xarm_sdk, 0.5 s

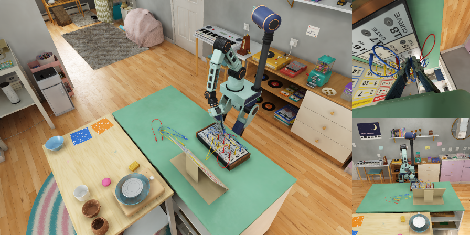R 391 233 99, 12 66 -74, -98 18 0, 8. Base. Camera 1296 1012 1342, -40 -61 -68, -81 59 -6
arm.set_servo_cartesian([390.5, 232.8, 98.6, -180.0, 42.3, -100.6])
arm.set_gripper_position(47)
base.move(0.0, 0.0, 0.0)

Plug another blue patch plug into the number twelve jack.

arm.set_servo_cartesian([390.1, 232.7, 88.4, -180.0, 42.3, -100.6])
arm.set_gripper_position(0)
base.move(0.0, 0.1, 0.0)
